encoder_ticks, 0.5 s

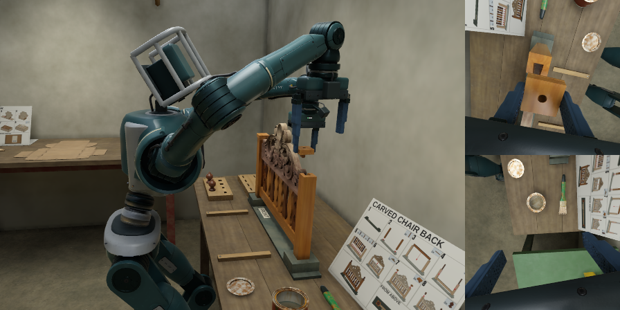R joints 155 51 -126 80 -56 115 -76, 400 -370 1261, 0 0 -100, 99 17 0, 110. L joints 118 -9 -98 49 -61 99 148, 488 -82 1138, 0 0 -100, -100 0 0, 49. Torso joints 374. Base. Camera 51 -1130 1419, 18 95 -27, 98 -18 2
3814,2629,614,2954,1406,3355,1180,110,3391,1947,936,2611,1350,3173,3737,49,374,0,0,2048

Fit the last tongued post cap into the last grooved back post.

3814,2629,614,2954,1406,3355,1180,110,3390,1948,936,2611,1350,3173,3737,40,374,10,-17,2048
